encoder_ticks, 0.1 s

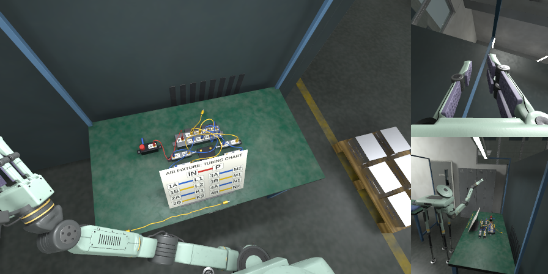R joints -65 104 1 43 104 35 16, 661 575 744, 76 27 59, 7 -94 34, 27. Torso joints 596. Base. Camera 387 215 1189, 39 -19 -90, -28 -96 8
1312,3232,2064,2536,3233,2450,2228,27,596,0,0,2048

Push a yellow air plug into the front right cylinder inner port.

1313,3233,2064,2533,3232,2450,2230,27,596,-34,-36,2048
